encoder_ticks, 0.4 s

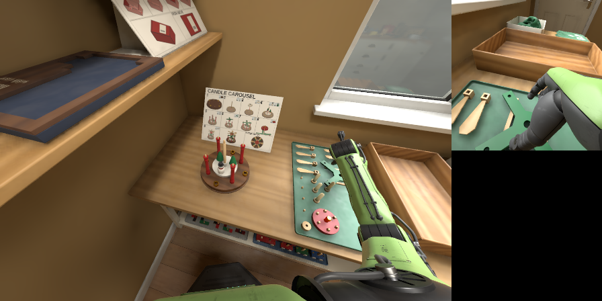R joints 18 45 82 -91 113, 496 -596 82, 40 -19 -90, -43 -90 0, 50, tips 15 2 125, 15 92 125, 6 43 74, -10 41 66. Torso joints 668. Base. Camera 128 -9 642, 68 -6 -73, -9 -100 0
2256,2558,2977,1007,3332,50,15,2,125,15,92,125,6,43,74,-10,41,66,668,0,0,2048

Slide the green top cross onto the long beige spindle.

2254,2560,2979,1009,3334,50,15,2,125,15,92,126,6,43,74,-10,41,66,668,-3,0,2034
